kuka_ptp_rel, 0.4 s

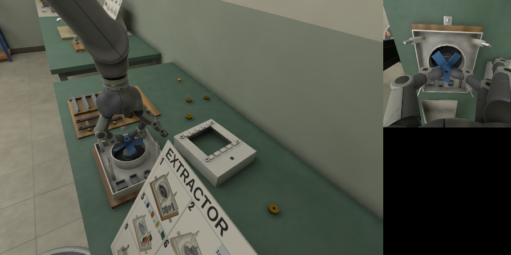R joints -33 27 -26 127 14 35 -14, 474 73 84, 1 0 -100, 100 -8 1, 14, tips 0 -21 158, 30 108 170, 0 16 160, -30 108 170. Torso joints 824. Base. Camera 344 -406 511, 48 62 -63, 81 -58 5

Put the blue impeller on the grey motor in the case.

PTP_REL {A1 1.61, A2 2.92, A3 2.20, A4 0.19, A5 3.28, A6 -4.00, A7 -0.56}
GRIP(0.0)
